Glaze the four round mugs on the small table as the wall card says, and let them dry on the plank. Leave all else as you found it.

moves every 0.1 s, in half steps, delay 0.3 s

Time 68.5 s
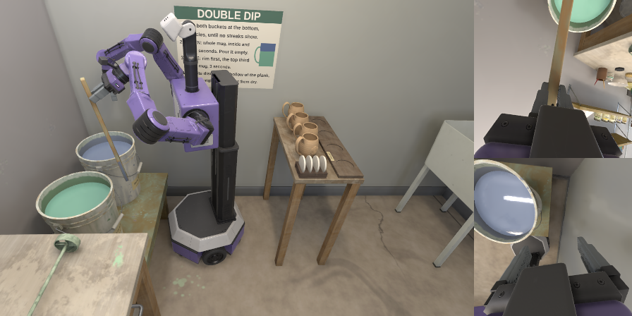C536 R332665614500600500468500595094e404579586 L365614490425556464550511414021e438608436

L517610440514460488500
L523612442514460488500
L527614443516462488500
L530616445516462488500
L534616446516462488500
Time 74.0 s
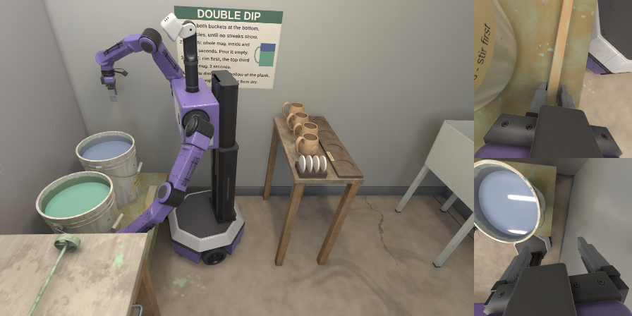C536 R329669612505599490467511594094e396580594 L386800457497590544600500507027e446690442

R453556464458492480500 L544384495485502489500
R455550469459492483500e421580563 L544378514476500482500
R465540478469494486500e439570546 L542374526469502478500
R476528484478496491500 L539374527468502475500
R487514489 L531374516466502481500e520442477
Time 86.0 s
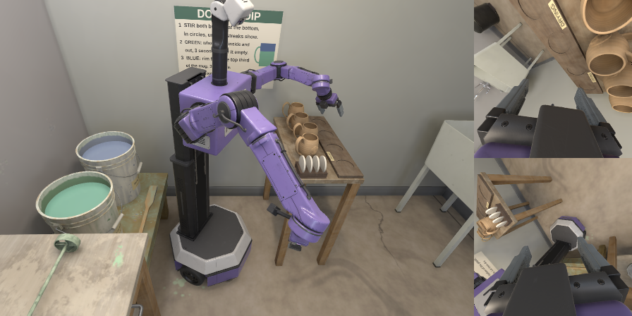C536 R557662382514582555472556422094e506576411 L635651563554581524432525569093e567617624

hold
E503501
E521509
E548521
E572531
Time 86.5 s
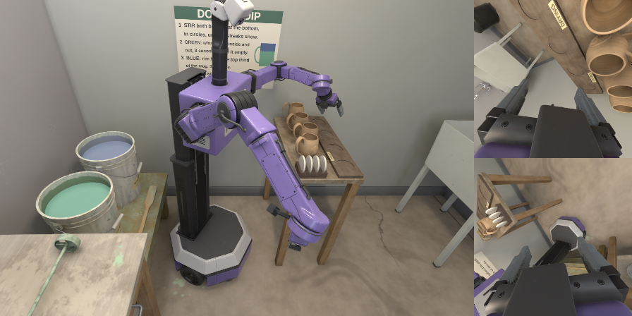C536 R557662382514582555472556422094e506576411 L635651563554581524432525569093e567617624

E577534
E559526
hold
hold
hold
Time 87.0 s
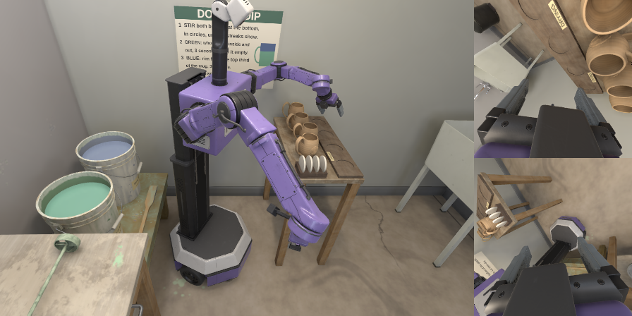C536 R557662382514582555472556422094e506577411 L635651563554581524433525569093e567617624

hold
hold
hold
L473510468506510503500
L444520435511520505500
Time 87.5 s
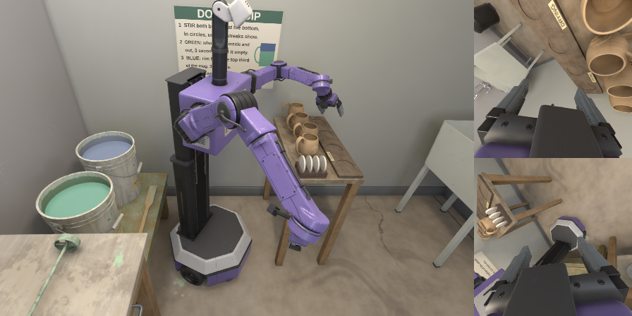C536 R557662382514582555472556422094e506577411 L635651563554581524432525569093e567617624

L423528409515528509500
L417530401517530508500
L415532401517532508500
L415534403517532508500
L417532403515530509500
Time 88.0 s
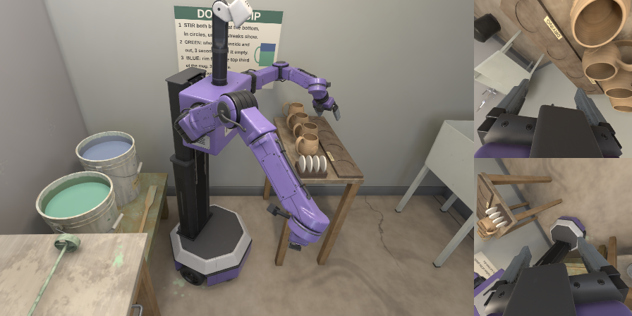C536 R557662382514582555472556422094e506576411 L628653555554581523438520576093e570617621

L417532403515530511500
L417532403515530511500e554498407
L417534405515532509500e549506397
L420542413514530505500e543512402
L423554427512530499500e534516408
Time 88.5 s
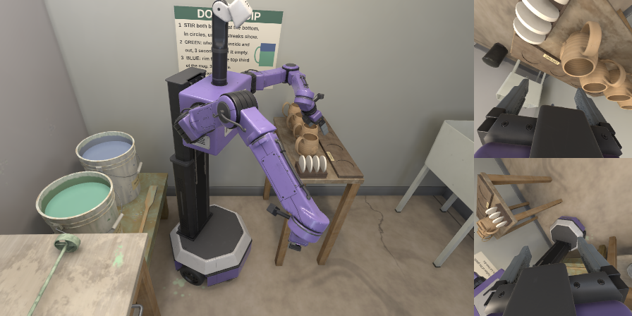C536 R557662382514582555472556422094e506576411 L610660534554582521457506590093e582615606

L431572446507530491500e521522426
Re500504500 L438584462503530484500e515532440
L446592477498528480500
L453592486496524478500
L463574493494518482500
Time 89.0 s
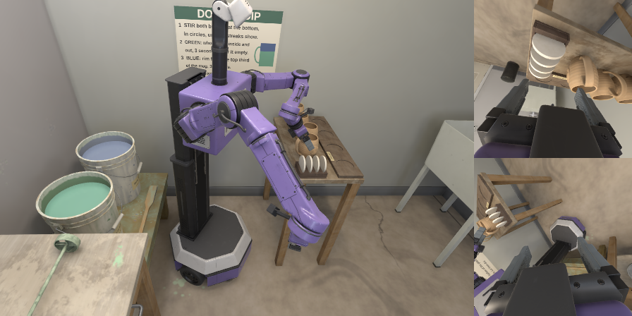C536 R557662382514582555472556422094e506576411 L594670516557580517477496597093e590617586

L473550494497514488500
L486526497497508494500
L494514499
hold
L500502500
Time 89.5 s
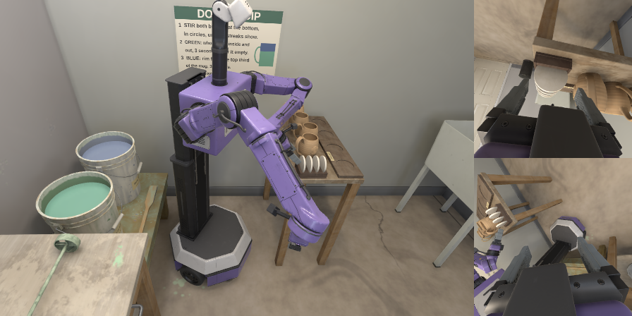C536 R557662382514582555472556422094e506577411 L585687513570572505493499600093e592624577

hold
hold
L514520499500500498500
L528540497
L536548497
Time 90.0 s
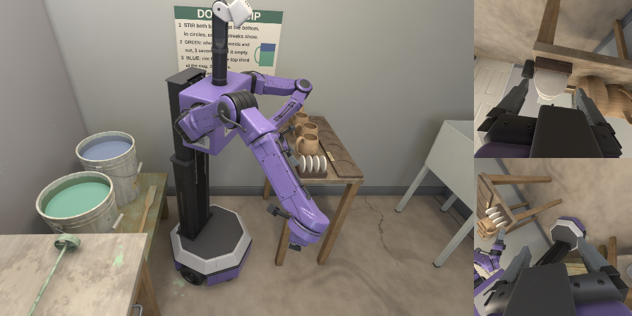C536 R557662382514582555472556422094e506577411 L584689513570571504495500600093e592625576

L534542499
L530532501
L524526502
hold
L508508501
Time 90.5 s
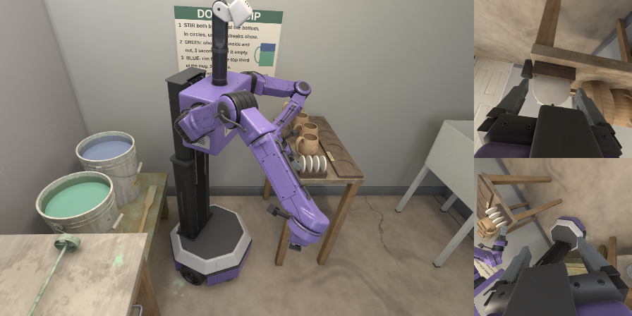C536 R557662382514582555472556422094e506577411 L589696512571570504495500600093e591629578

hold
hold
hold
L498500500500500500460
L498500500500500500460
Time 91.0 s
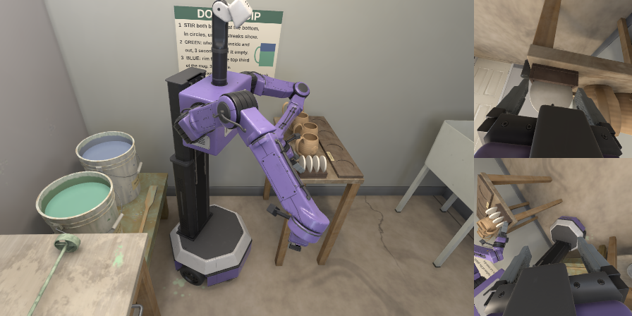C536 R557662382514582555472556422094e506577411 L592699512571570504495500600093e590631580

L498500500500500500460
L500500500500500500490
L500500500500500500490
L500500500500500500490
hold
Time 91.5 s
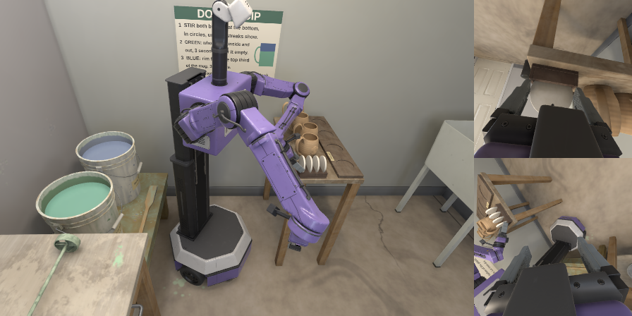C536 R557662382514582555472556422094e506577411 L592699512571570504495500600086e590631580

hold
hold
hold
L500466500502500500500
L500432500504502502500
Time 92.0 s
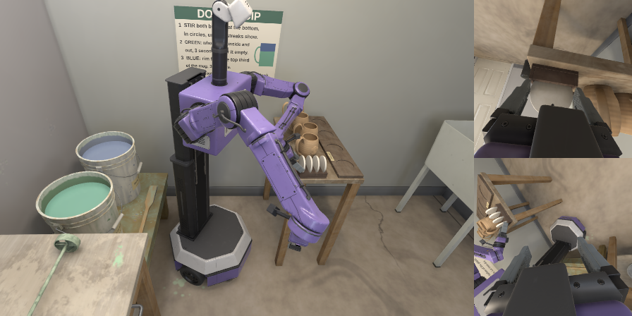C536 R557662382514582555472556422094e506577411 L592699512571570504495500600086e590631580

L498416500511508505500
L494424501519516510500
L494436503526522516500
L494444505530528519500
L494448505532530519500
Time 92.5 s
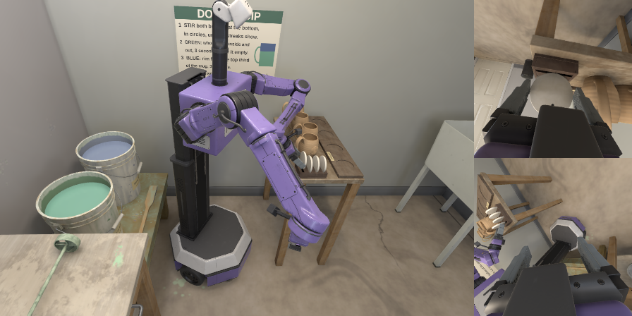C536 R557662382514582555472556422094e506577411 L592691512570571504496498600086e591626581

L493450507532530519500
L492450505532530519500
L494450505532530521500
L501454506532530521500
L511460507532528521500
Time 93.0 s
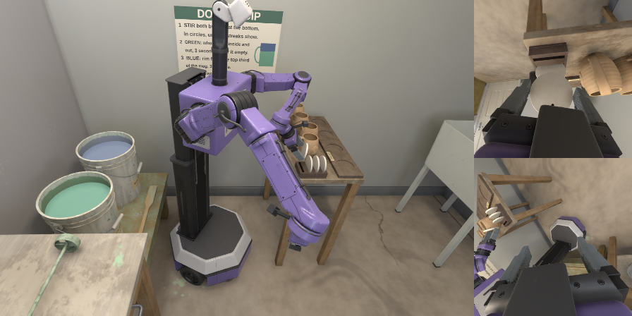C536 R557662382514582555472556422094e506577411 L590678513561579508520476595086e591615584

L525470510532528521500
L541480512532528523500
L556490515532530523500
L566496516530530523500
L570500518530530523500
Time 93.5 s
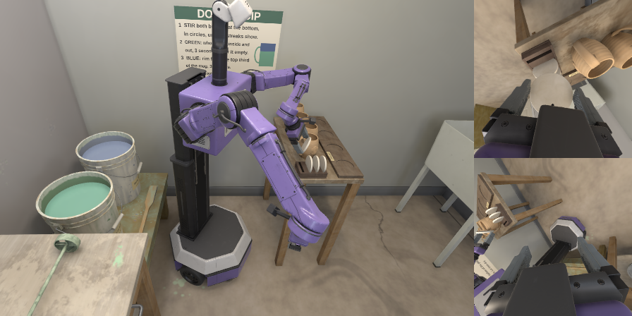C536 R557662382514582555472557422094e506577411 L592670515551585515542461582086e590609585

L572500517530528521500e500494496
L572500517530530521500e501492488
L570500516530530523500
L572500515530530523500
L572498515530530523500
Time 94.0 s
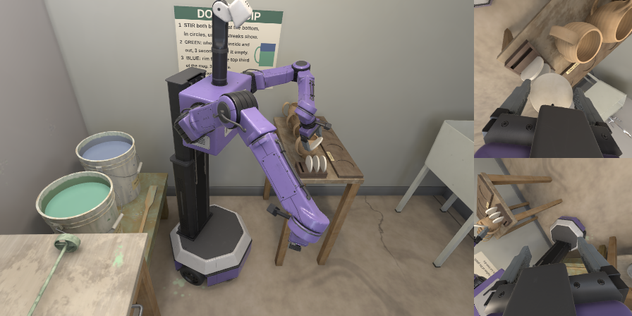C536 R557662382514582555472556422094e506577411 L605669518540588525565454560086e589606587

L572498515530530521500
L572500515532530523500
L574500515532530523500
L572502513532530523500
L572508513530530521500
